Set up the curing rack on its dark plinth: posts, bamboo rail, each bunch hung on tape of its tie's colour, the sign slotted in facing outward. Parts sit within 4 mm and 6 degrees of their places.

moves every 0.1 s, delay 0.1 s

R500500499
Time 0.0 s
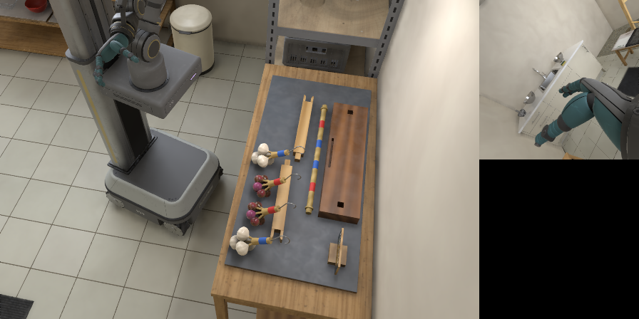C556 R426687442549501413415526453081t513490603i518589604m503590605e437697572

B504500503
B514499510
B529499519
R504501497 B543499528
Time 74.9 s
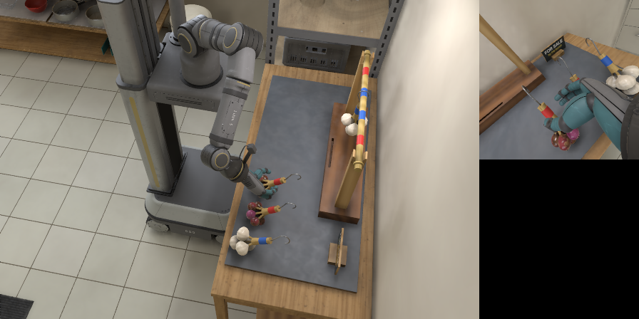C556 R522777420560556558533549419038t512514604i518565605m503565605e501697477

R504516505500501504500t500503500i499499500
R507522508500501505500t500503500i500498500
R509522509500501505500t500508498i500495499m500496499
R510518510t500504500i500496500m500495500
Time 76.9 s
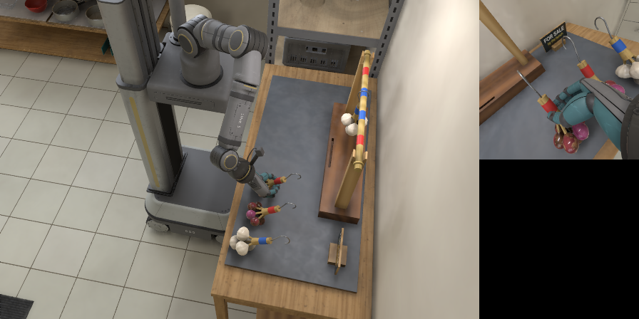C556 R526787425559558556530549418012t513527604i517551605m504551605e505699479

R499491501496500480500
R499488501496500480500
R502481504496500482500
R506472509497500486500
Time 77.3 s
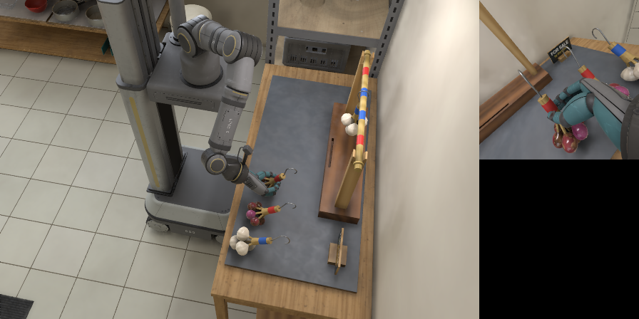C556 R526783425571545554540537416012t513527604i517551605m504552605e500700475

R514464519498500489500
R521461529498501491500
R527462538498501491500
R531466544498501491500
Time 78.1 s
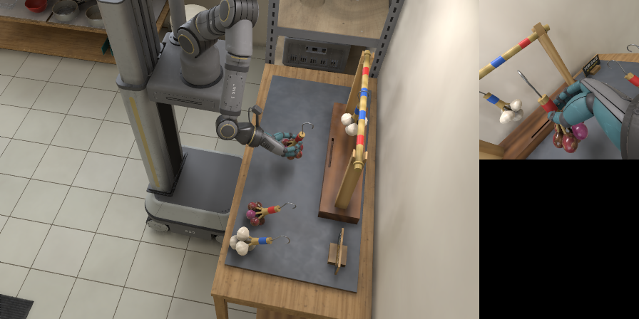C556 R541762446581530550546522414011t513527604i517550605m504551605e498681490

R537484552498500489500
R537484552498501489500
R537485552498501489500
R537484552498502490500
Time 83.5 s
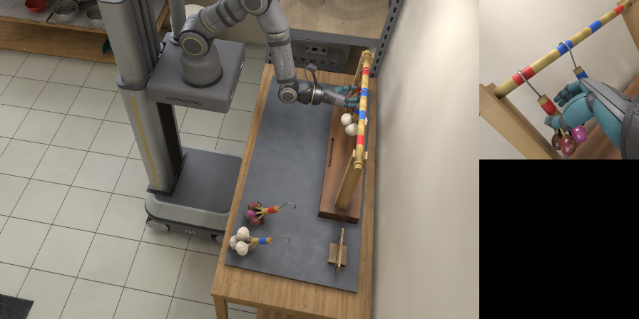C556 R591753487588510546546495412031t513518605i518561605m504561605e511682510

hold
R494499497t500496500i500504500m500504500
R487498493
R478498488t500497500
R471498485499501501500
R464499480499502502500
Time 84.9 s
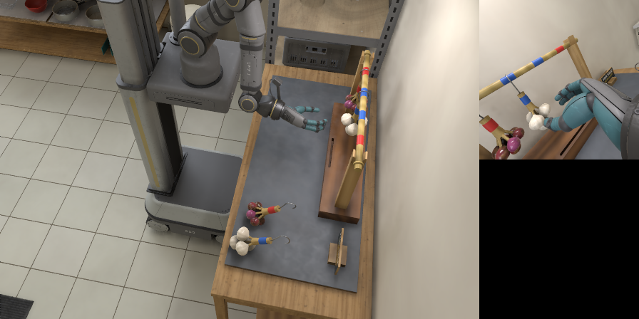C556 R557756462592525529531498405038t513514605i518565605m504565605e501676503

R458512454498515512500
R458512455498515513500
R459513455498515513500
R459513454498515513500
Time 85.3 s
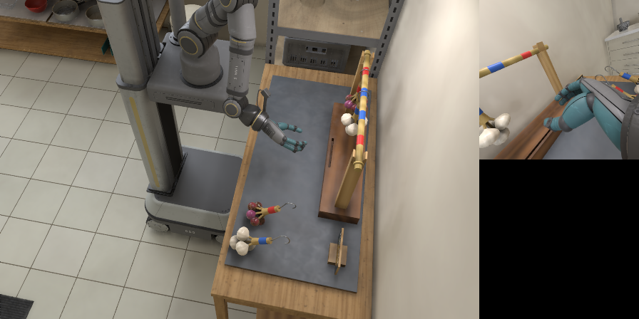C556 R542761446591539513514499401038t513514605i518565605m504565605e498676500

R460514454498515513500
R462515453498515513500e506510488
R464517453498515513500e510514487
R468521453498515513500
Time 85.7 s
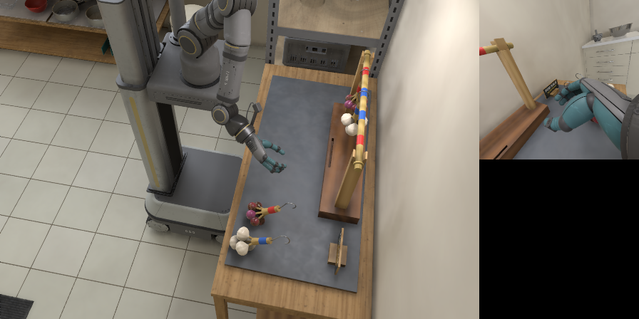C556 R528766429585553496497497400038t513514605i518565605m504565605e498677496

R473523454498515512500
R480523459499513511500
R487521466499510508500
R494514479499506505500
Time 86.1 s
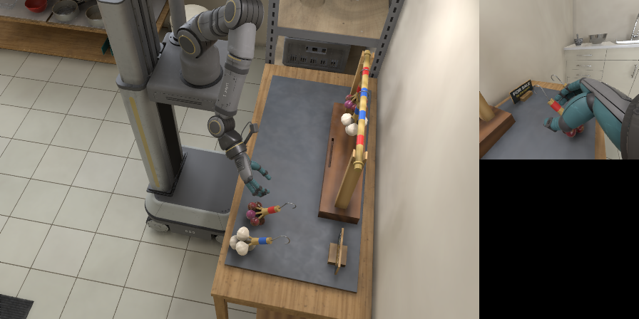C556 R517774413574564481481494402038t513514605i518565605m504565605e502684490

hold
hold
hold
hold
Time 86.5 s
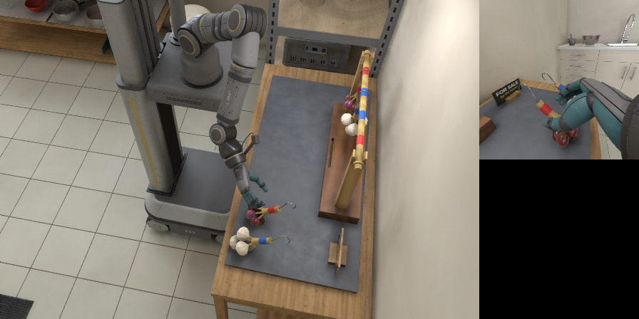C556 R516778407571567477476492403038t513514605i518565605m504565605e504688487

hold
hold
hold
R501500501
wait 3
R501504496500502501500t500503500i500497500m500498500
R503510491500503502500t500504500i500498500m500499500
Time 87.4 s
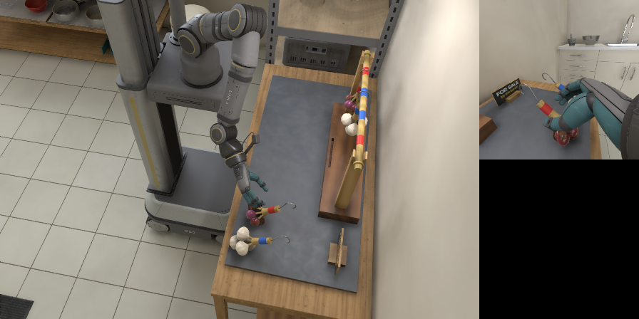C556 R516778408570567477476492403038t513514605i518565605m504565605e504688488

R507517487501504503500t501510499i500495500m500497500
R510521486501504502500t500504500m500496500
R511520488t500504500i500495500m500495500e513521495
R511516491500502501500t499503500i500495500m500495500e512518497
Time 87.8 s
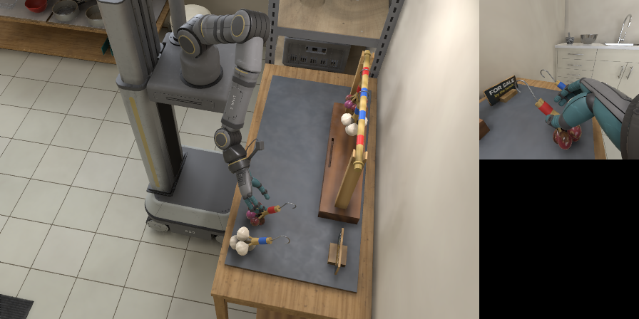C556 R518783404568569475472492404028t513521604i518561605m504562605e506692486

R508509495t500504500i500495500m500495500
Rt500504500i500495500m500495500
Rt500504500i500495500m500495500
Rt500504500i500495500m500495500
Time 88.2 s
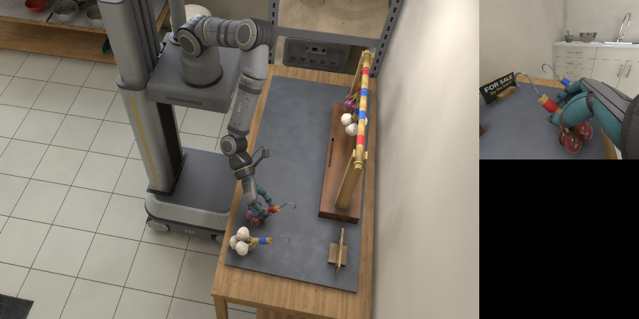C556 R520787402567570474471492405018t513524604i517555605m504556605e509697485

Rt499500500i500495500m500495500
Rt500505498i500497499m500499499
Rt501512496i500494497m500498498
Rt502519493i500491496m500496498
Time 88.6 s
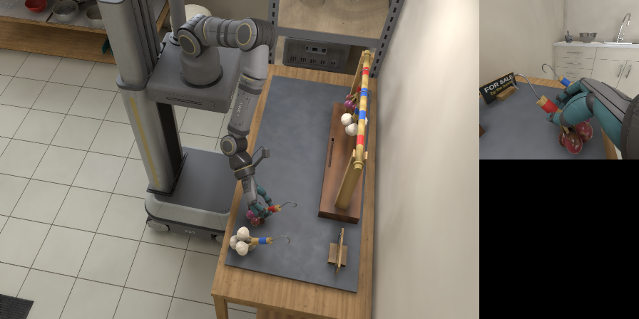C556 R520787402567570474471492405015t512525605i518551606m504553606e509697485

Rm500495498
hold
Rt502516495i499490497
hold
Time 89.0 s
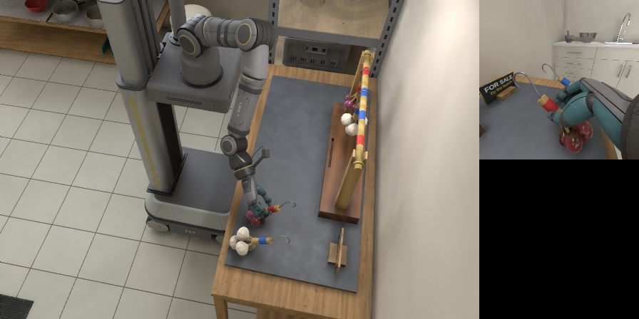C556 R520787402567570474471492405012t513527604i518552605m504553605e509697485

R500499500499500496500i499489496
R499497500498500491500
R498495500497500486500
R498493501496500482500
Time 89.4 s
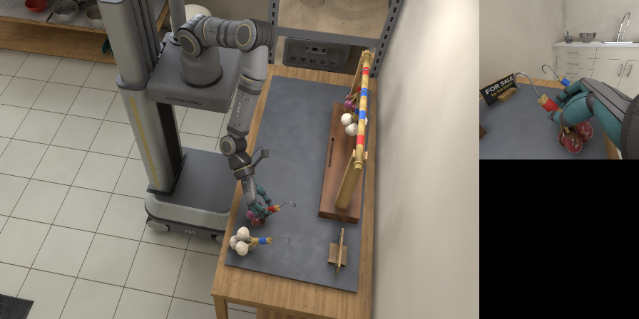C556 R520787401569567473470492405012t513527604i518552605m504553605e509697484

R498492501496500481500
R499489502496500481500
R503480503497500484500
R507470507497500487500
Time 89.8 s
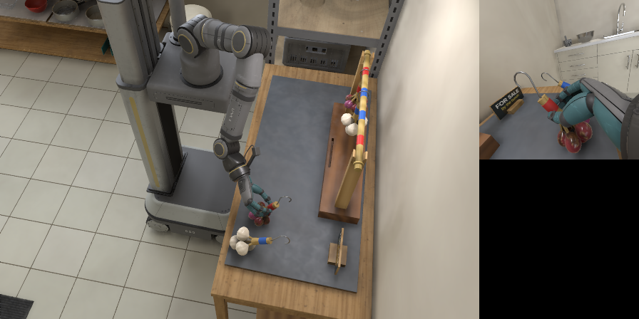C556 R520784402581551471469494405012t513527604i518551605m504553605e506699480

R514461514498501489500
R521457522498501489500e498469526
R528457529497501488500
R532460533497501486500
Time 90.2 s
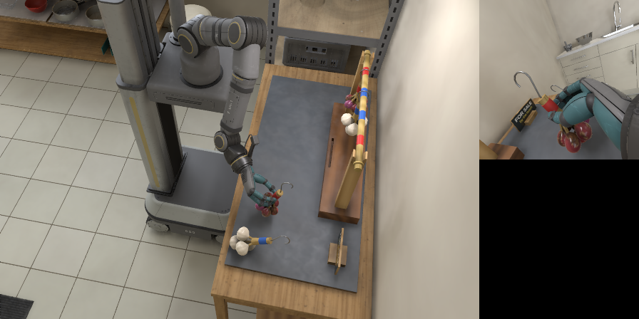C556 R524771406588535468467497406012t513527604i518551605m504553605e504691484

R536464535496502485500
R539468535497502484500
R543472534496502485500
R547475531497502485500
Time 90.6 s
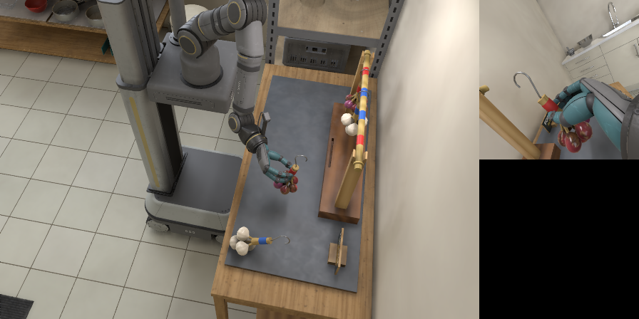C556 R536758417592518465465499406012t513527604i518551605m504553605e504683494

R551479526497501487500
R553482519498501489500
R548487511498501492500
R540491505
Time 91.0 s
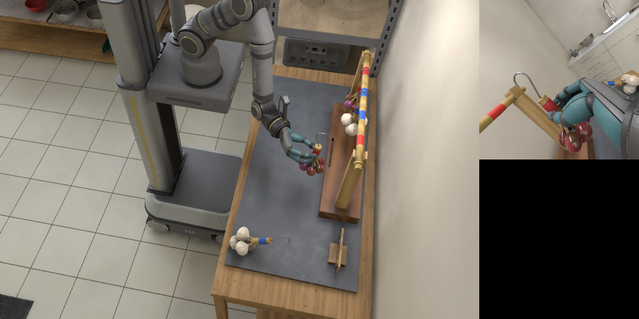C556 R553749427593502463463501407012t513527604i518551605m504553605e506681501

R525495501499500497500
R512498500
hold
hold
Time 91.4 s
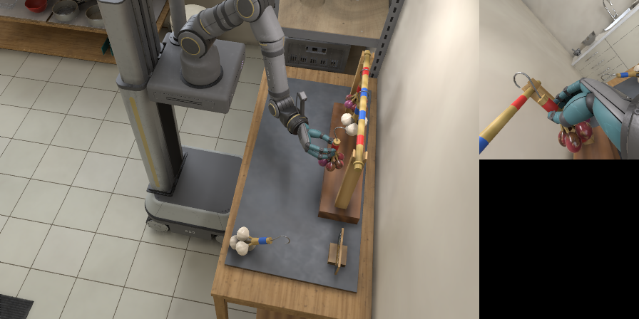C556 R564747428593497462462502407012t513527604i518551605m504553605e509683502

hold
hold
hold
R499500499
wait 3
R504499499
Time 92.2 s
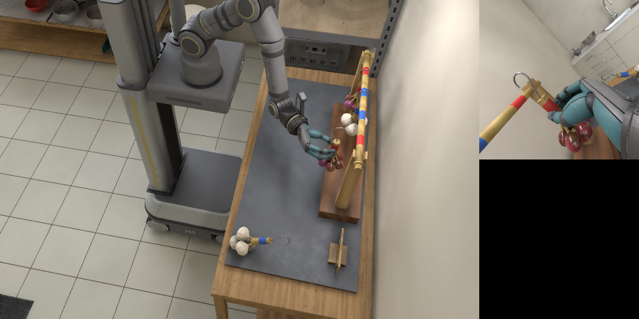C556 R563747428593497462463502407012t513527604i518551605m504553605e509683502

R509498498500501499500
R514498497
R517499496
R519501495
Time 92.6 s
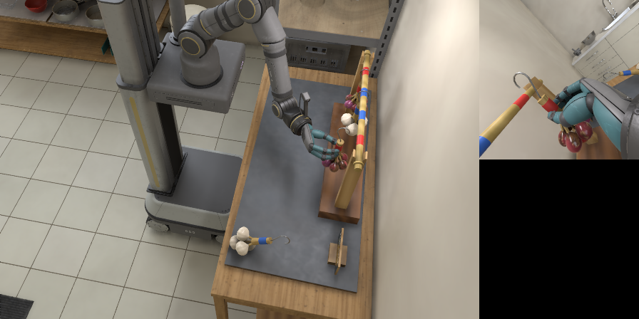C556 R566746427592496462462502408012t513527604i518551605m504553605e509684502

R521502494
R521504494
R519507495
R514510495
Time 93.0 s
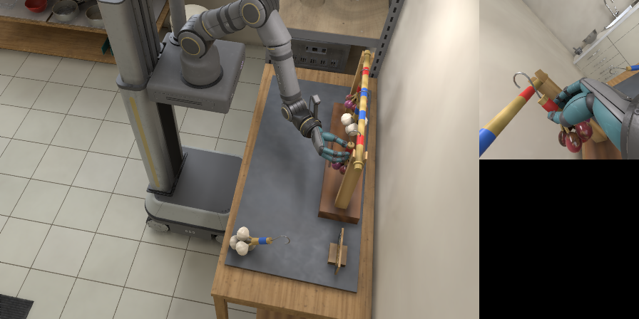C556 R574747425592496462462502408012t513527604i518551605m504553605e512687501

R510512495
R505512496
R502510498
R500506499
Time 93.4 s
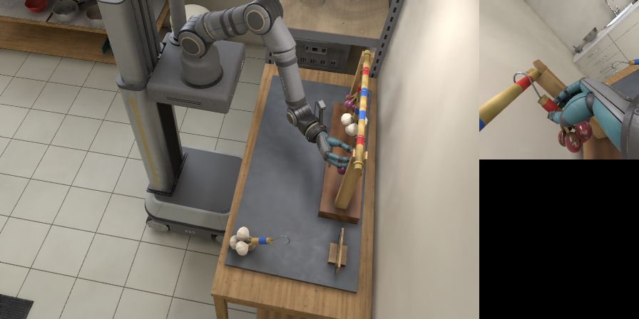C556 R577752424592496462462502408012t513527604i518551605m504553605e515691500

hold
hold
hold
R500501500
R501502500t502512496i499492497m500496498
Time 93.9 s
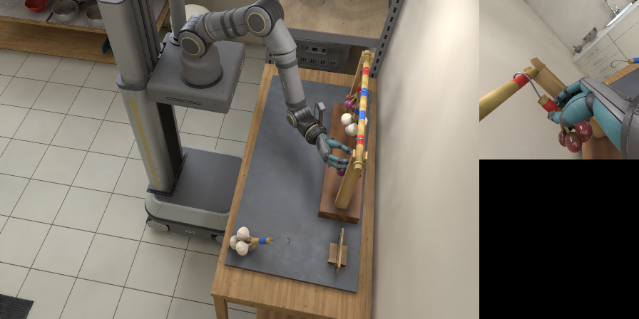C556 R577753424592496462462502408012t513527604i518551605m504553605e515692499

Rt501504499i500497499m500498499
R500501500t500499500i500501500m500501500
Rt500499500i500501500m500502500
Rt500499500i500502500m500502500
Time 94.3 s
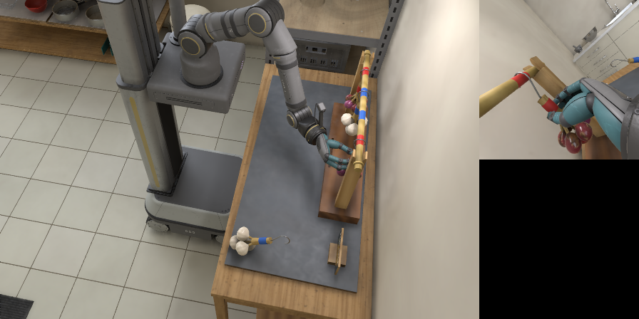C556 R577753424592496462462502408014t513526604i518552605m504554605e516693499

Rt500498500i500502500m500503500
Rt500494500i500506500m500506500
Rt500492500i500507500
Rt500494500
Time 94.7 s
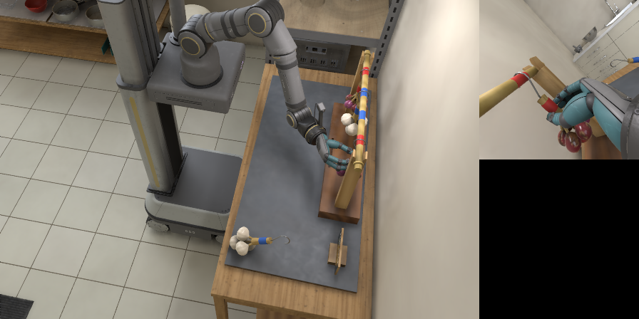C556 R577753424592496462462502408020t513523604i518555605m504557605e516693499

hold
hold
hold
hold
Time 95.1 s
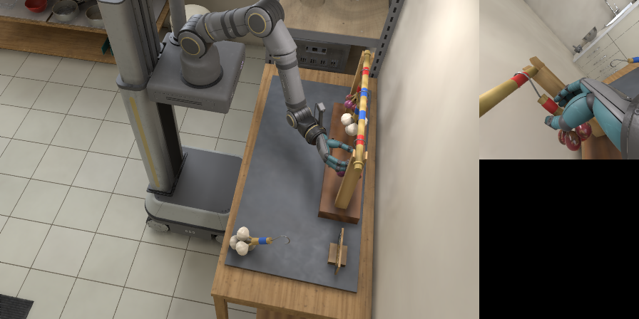C556 R577753424592496462462502408031t513518604i518561605m503561605e516693499

hold
hold
R491501503t500496500i500503500m500504500e500497504
R480501506500499501500
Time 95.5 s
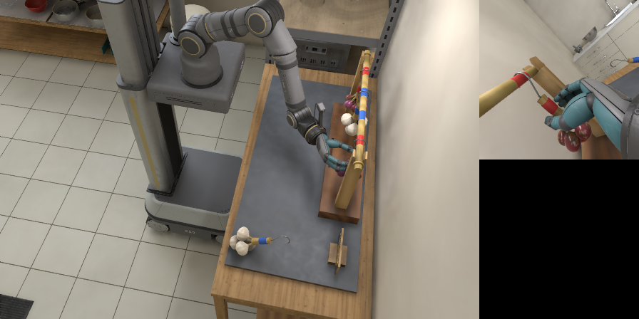C556 R577753424592496462462502408031t513518604i518561605m503561605e516693499

R464503508500499502500i500503500
R452504506501499504500
R443506498502499508500
R439508489503499511500
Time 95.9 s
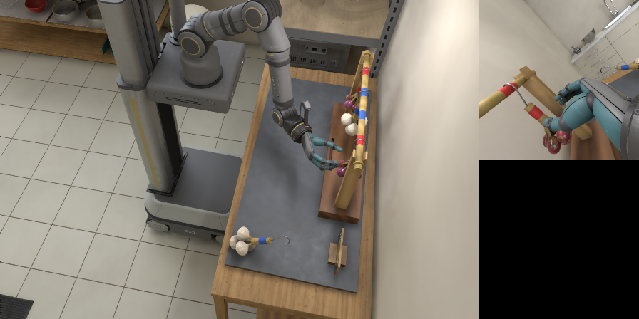C556 R564755426593499463463501407038t513514604i518564605m503565605e514689500

R440510479503498515500
R442512472504498517500
R445512465504498518500
R447513461505498519500
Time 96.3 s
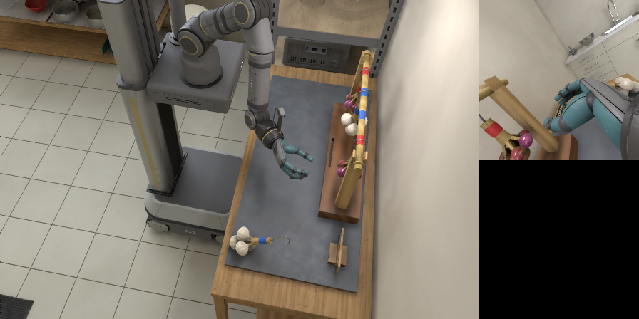C556 R546758421592514465464499407038t513514604i518565605m503565605e507685496

R449514458505498520500e488503480
R452515457505498521500
R454517456505498521500
R457518455504498521500
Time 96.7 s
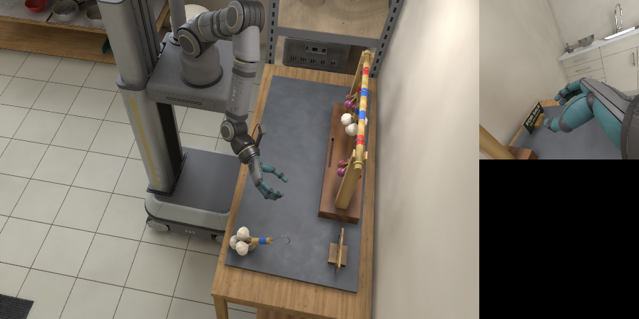C556 R526765405586540469468496405038t513514604i518565605m503565605e503685489

R461522454504497521500
R466525455504498520500
R475525460504498517500e496526476
R483523467503499513500e499525481
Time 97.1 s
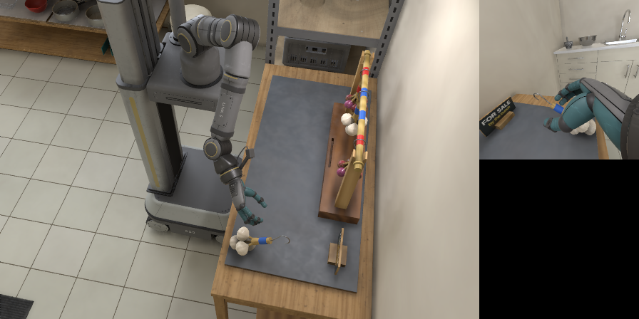C556 R512773389575561474472494404038t513514604i518565605m503565605e499691480

R492515480502499508500
hold
hold
hold
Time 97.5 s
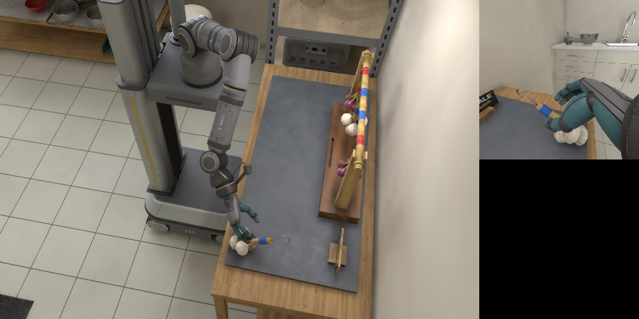C556 R509779382569569477474493404038t513514604i518565605m503565605e498698475

hold
hold
hold
R502499501
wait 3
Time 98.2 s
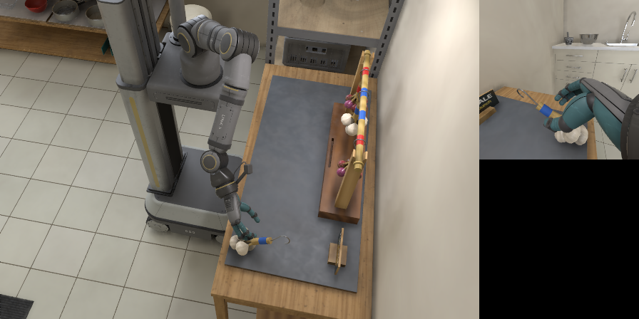C556 R509778383569569477474493404038t513514604i518565605m503565605e499698475

R501505496500500502500t500503500i500497500m500498500
R502511492501501503500t500504500i500498500m500499500
R505518488501501504500t501510499i500494500m500497500
R508520488501501504500t500504500i500496500m500496500
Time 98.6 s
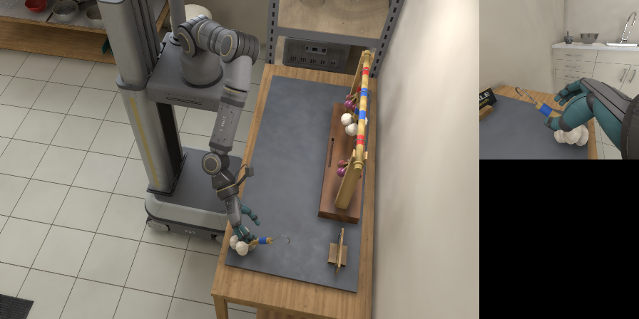C556 R509781381567570477474493404034t513517604i518563605m503564605e499699474

R510519490t500504500i500495500m500496500
R510515493t499502500i500495500m500496500
R507509496t500503500i500495500m500496500
R503504498500500500500t500503500i500495500m500496500
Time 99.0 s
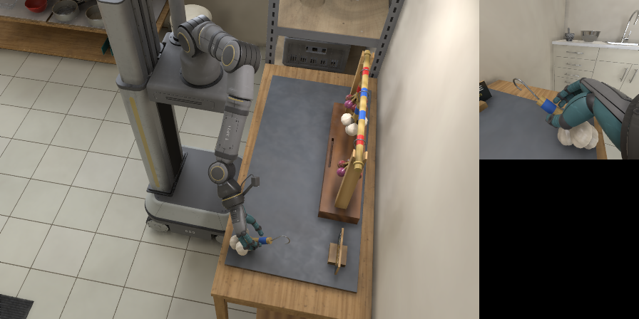C556 R513787378565572477473493404023t513522604i518556605m504559605e500705472

Rt500503500i500495500m500496500
Rt500503500i500495500m500496500
Rt500503500i500495500m500496500
Rt500499500i500499500m500496500
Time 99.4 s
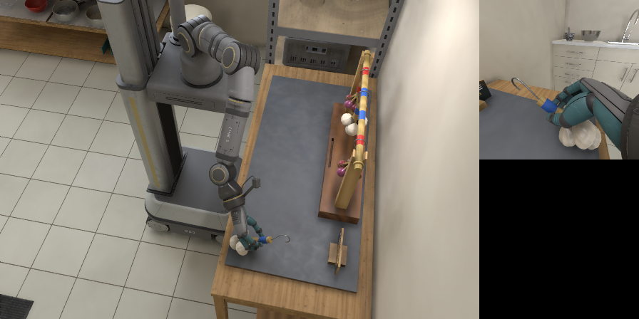C556 R513788377565572477473493404016t513524604i518551606m504554605e500706471

Rm500495500
Rt500504499i500496499m500499500
Rt501513497i499491497m500498499
Rt502520494i499487495m500497498
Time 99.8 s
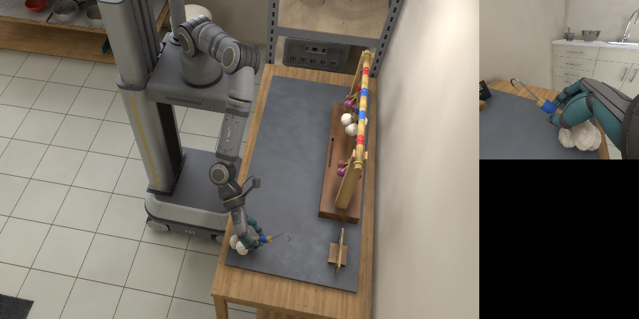C556 R513788377565572477473493404015t513523604i518550606m503552605e500706471

Rt502521492i499486494m500495497
Ri499485494m500494497
R500498500499500496500t502520493
R499496500498500491500
R498495501497500485500
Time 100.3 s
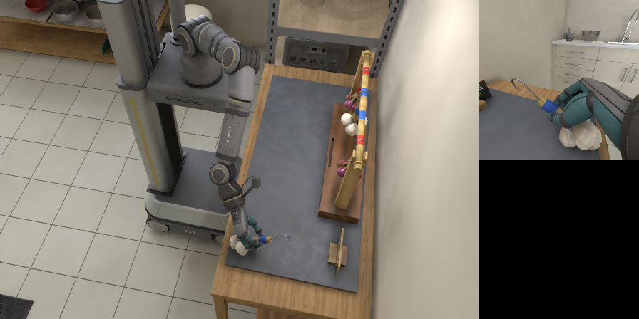C556 R513788377565572477473493404012t512526604i517549605m503551605e500706471

R498493501496500480500
R498492501496500478500
R498491500496500477500e488510490
R499491500496500478500
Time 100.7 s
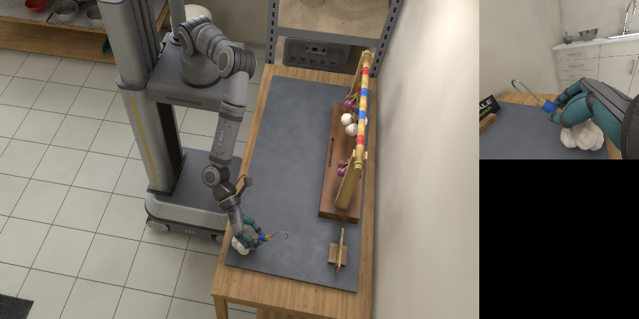C556 R513785377579555474472495404012t512526604i516549605m503551605e496708468

R499489501496500479500
R501482504496499482500
R504474509497499486500
R510465518498498489500
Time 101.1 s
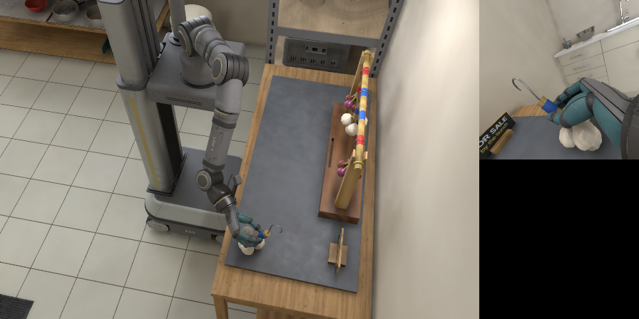C556 R513781378590533472471498404012t512526604i516549605m503551605e492710466

R515460529499497492500
R521460540500496492500
R524464548500495492500e508462526
R527471554500495491500e508466527
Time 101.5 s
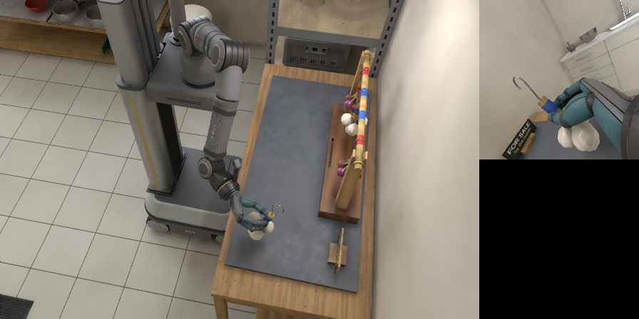C556 R517768386594521474474499404012t512526604i516549605m503551605e493699470

R528476556499494491500e508472526
R530480558499494491500
R531483558499494490500
R532485559500494490500
